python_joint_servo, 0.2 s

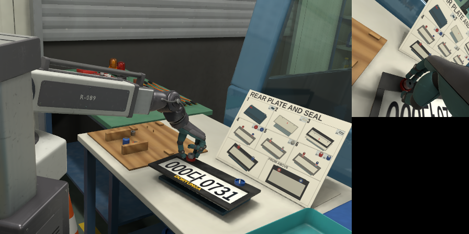R joints 33 77 50 -18 -44 30, 558 -355 878, -1 1 -100, 59 -80 -2, 31, tips 15 25 122, 24 71 123, 6 70 123, -9 31 76, -19 32 69. Torso joints 703. Base. Camera -648 -539 1444, 92 19 -34, 22 -97 8
arm.servo_j([0.570, 1.336, 0.050, -0.308, -0.766, 0.524])
arm.gripper.move(0.031)
arm.move_thumb(0.015, 0.025, 0.122)
arm.move_index(0.024, 0.071, 0.123)
arm.move_middle(0.006, 0.070, 0.123)
arm.move_ring(-0.009, 0.031, 0.076)
arm.move_little(-0.019, 0.032, 0.069)
torso.move(0.703)
base.move(0.000, 0.000, 0.000)

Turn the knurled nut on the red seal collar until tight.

arm.servo_j([0.667, 1.334, 0.049, 0.145, -0.702, -0.230])
arm.move_index(0.024, 0.072, 0.123)
arm.move_ring(-0.009, 0.032, 0.078)
arm.move_little(-0.018, 0.032, 0.070)
